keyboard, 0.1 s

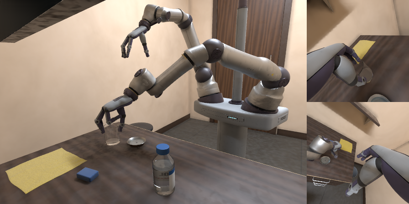R -83 -43 918, 0 100 0, -83 0 -56, 106, tips 16 -12 136, 28 115 137, 5 116 138, -18 116 134. L -188 259 661, -16 98 -8, 88 18 44, 56, tips 17 -12 137, 25 -84 138, 5 -86 138, -11 -28 70. Camera 352, -1 23 97, 100 5 0

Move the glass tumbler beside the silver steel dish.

L> a6 f6 w9 e1 x15
